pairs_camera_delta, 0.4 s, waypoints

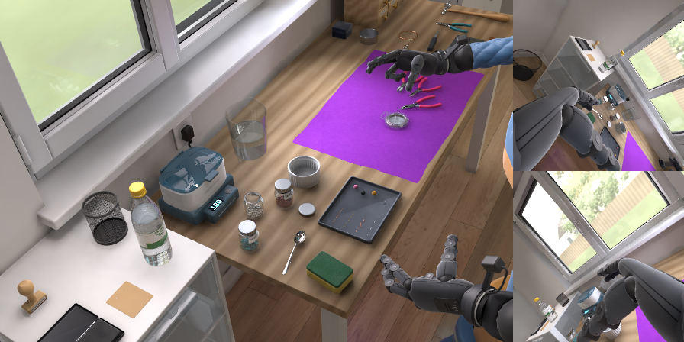R 345 -244 1469, -69 62 -38, -72 -52 46, 96, tips 17 -13 122, 29 106 124, 6 107 125, -13 40 67. L 282 144 987, 2 -52 85, 88 -40 -27, 96, tips 17 13 122, 29 -106 123, 6 -107 125, -13 -40 67. Camera 1847, -10 -74 -66

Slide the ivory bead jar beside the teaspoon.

R: position x=+0 y=+0 z=+0 thumb thumb_x=+0 thumb_y=+0 thumb_z=+0 ring ring_x=+0 ring_y=+0 ring_z=+0 | L: position x=-48 y=+35 z=+137 rotation rx=-17.8 ry=+3.1 rz=-20.3 thumb thumb_x=+0 thumb_y=+0 thumb_z=+0 ring ring_x=+0 ring_y=+0 ring_z=+0
